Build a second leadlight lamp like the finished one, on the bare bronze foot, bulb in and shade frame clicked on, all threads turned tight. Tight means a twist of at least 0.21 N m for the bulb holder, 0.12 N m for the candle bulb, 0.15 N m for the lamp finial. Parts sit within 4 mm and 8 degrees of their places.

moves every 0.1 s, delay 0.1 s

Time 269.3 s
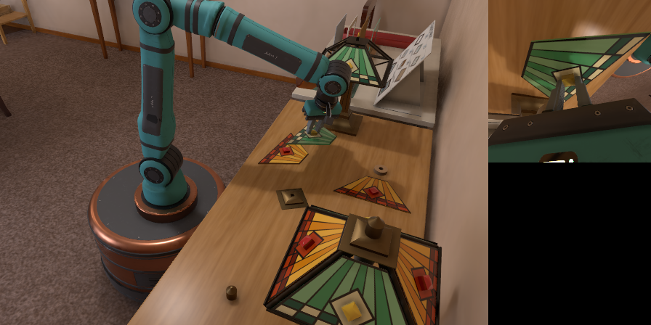C538 R557674515488596524403493478021

R458450533490513500500
R460450535490513500500
R464450538490513500500
R467449541491514500500
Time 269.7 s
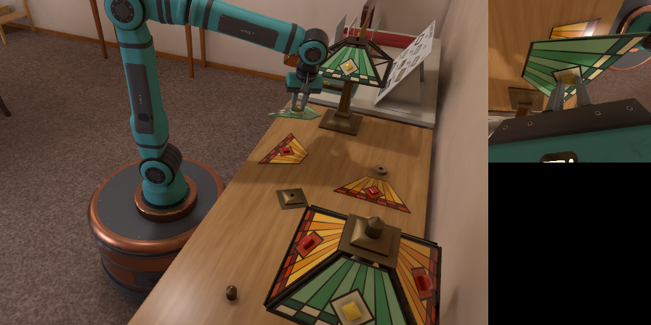C538 R545660524490598516401491492021

R473449544491514499500
R478449546490515499500
R485450549490515498500
R491451552490515498500
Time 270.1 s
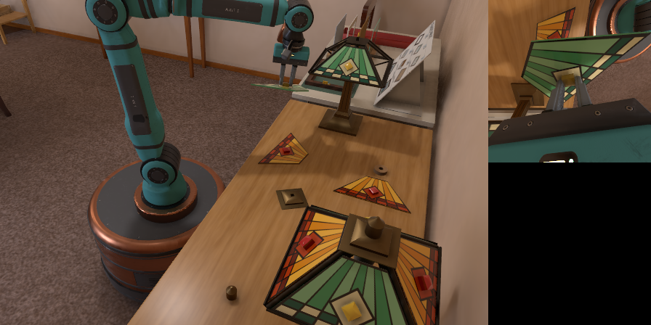C538 R535642540493600505401492511021

R498452554491515498500
R503453555491514497500
R509456556491514497500
R514458557491514497500
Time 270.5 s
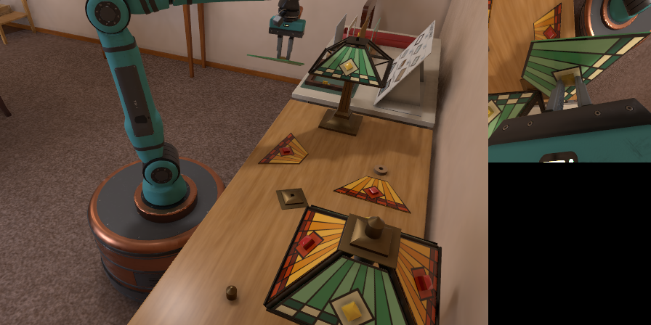C538 R534627557496600494404497528021

R520461557491514496500
R525464556491514496500
R531468555491515495500
R538472553490515495500
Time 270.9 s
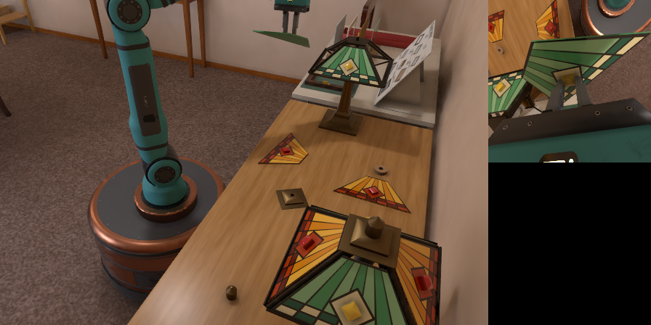C538 R539616573498599485409504542021

R546480548489516494500
R553487543489516493500
R559496535489516492500
R562504528489516492500
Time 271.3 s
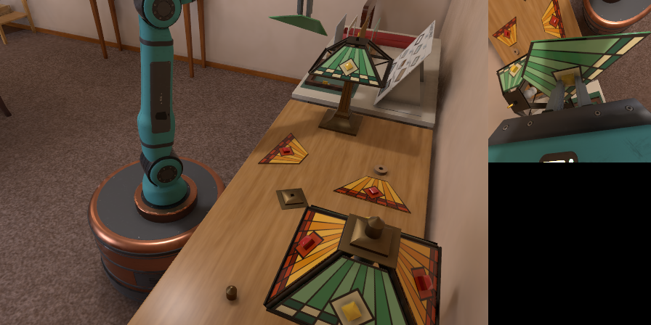C538 R556608592501596473420517558021

R565512520490515492500
R566518514490514492500
R566522509491513492500
R566524506491512492500
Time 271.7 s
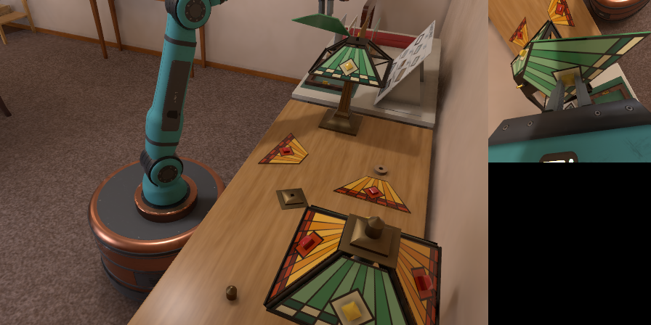C538 R577613599503592462433530568021

R566526504492512492500
R565526503492511492500
R563526502492511491500
R557525501492510492500
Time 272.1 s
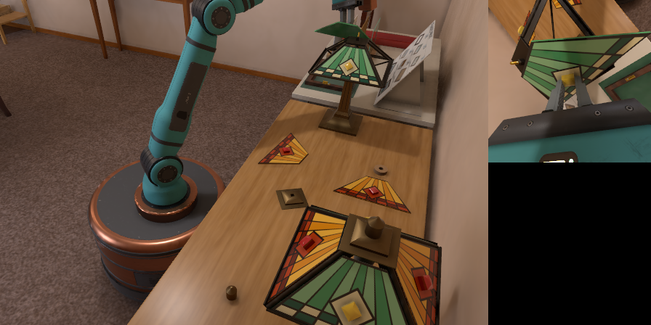C538 R599621601505588453446542573021

R539524496494507494500
R520521491
R504513490499501498500
hold
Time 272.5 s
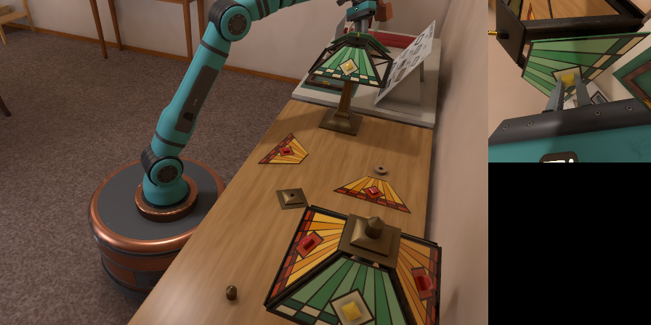C538 R612630599506585447455549574021

R498500498500500499500
hold
hold
hold
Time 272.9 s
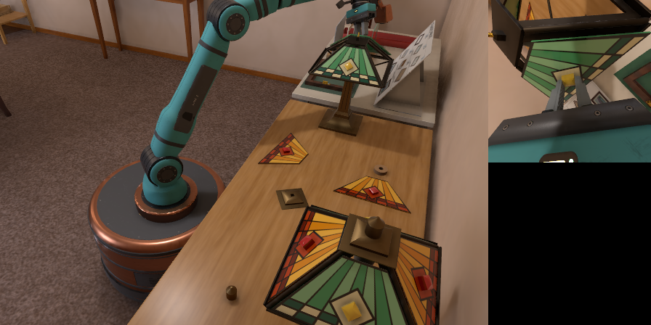C538 R612631598507585447455550574021

R497500496499501500500
R495502493499501501500
R495504491
R495504492
R496503494
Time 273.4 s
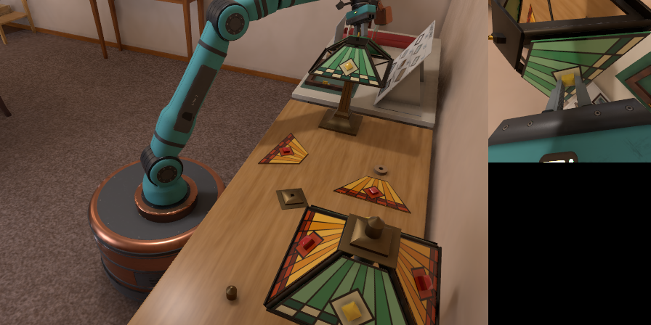C538 R611632597506584447455550574021

hold
hold
hold
hold
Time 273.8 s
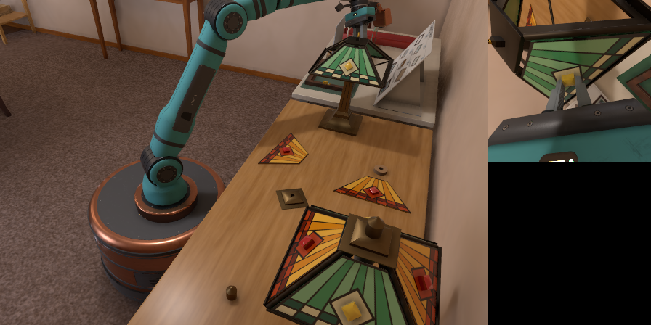C538 R610633595506584447455550574021

hold
R498498500500500500516
hold
hold
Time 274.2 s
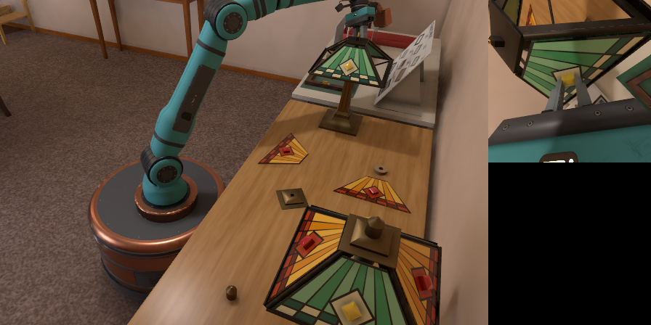C538 R611633595506584447455550574032

R499499500
hold
hold
R497489505
R495479509500500499509
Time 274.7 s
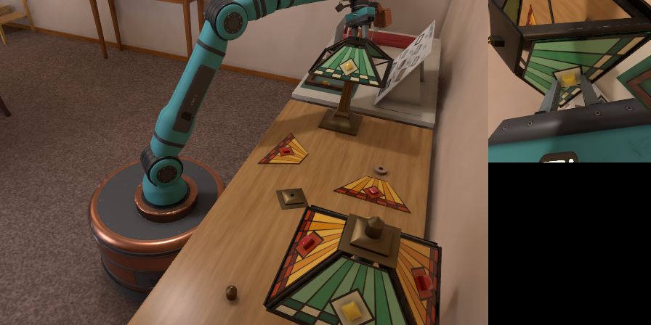C538 R611633595506584447455550574037

R486463505502501498500
R476453496504502497500
R466447484507502496500
R459448475509503495500
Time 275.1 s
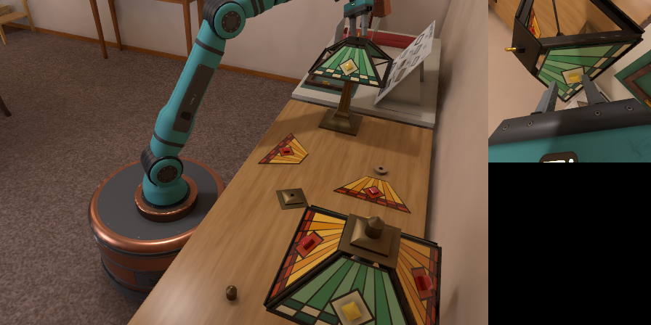C538 R606622596507586449457549576046

R456459465511503495500
R454470457511503495500
R453483450510503495500
R453493447509503496500
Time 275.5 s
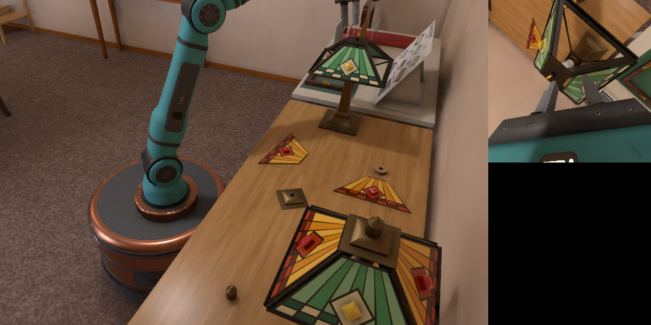C538 R593609584511591459462542582046

R454502445508503496500
R455508444507502497500
R456513443507502497500
R457516444507502497500
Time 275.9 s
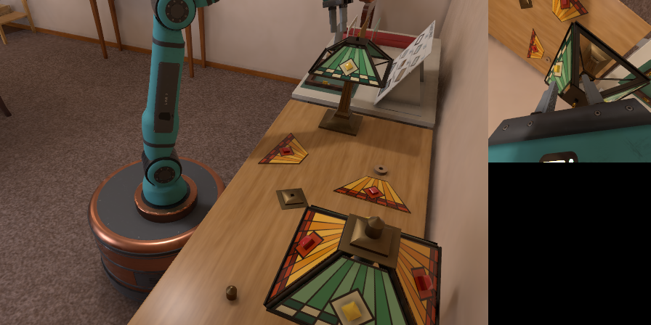C538 R579610566513593467466536587046

R458521445508503497500
R459525447508503496500
R460531450508503496500
R461536452508503496500
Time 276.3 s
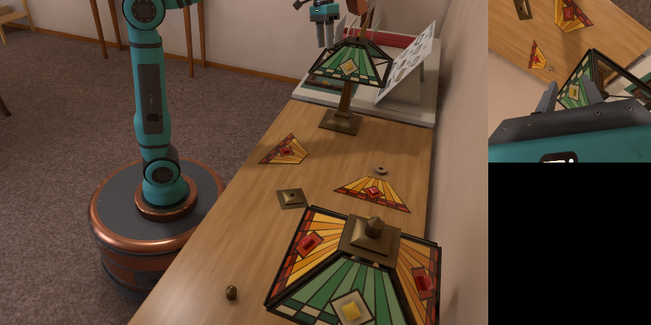C538 R566618548516596475470529591046

R463543457509503497500
R465549462509503497500
R468555468509503497500
R470559473509503497500
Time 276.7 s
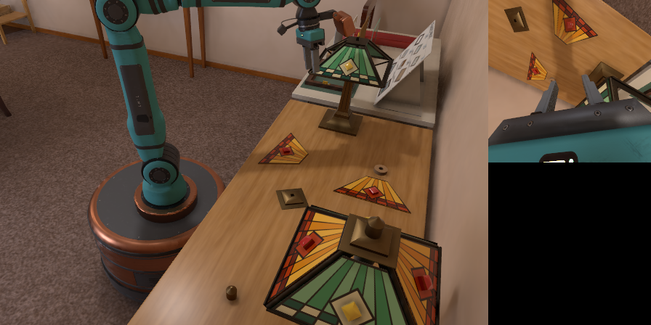C538 R555632534518597484474520594046

R473563478509503497500
R475565483508503497500
R478567486508503497500
R479568488508503497500
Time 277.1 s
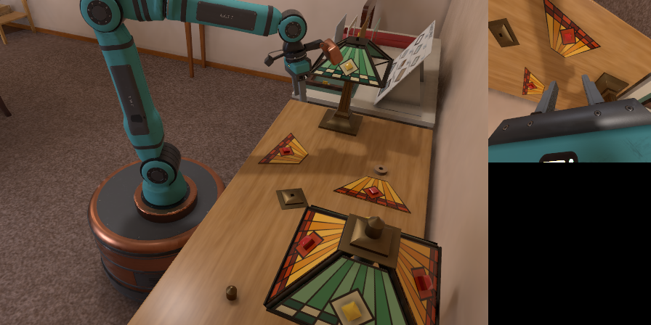C538 R546653527521598493477511597046

R480568489508503498500
R481569490507503498500
R485566492506503498500
R490563494505502498500
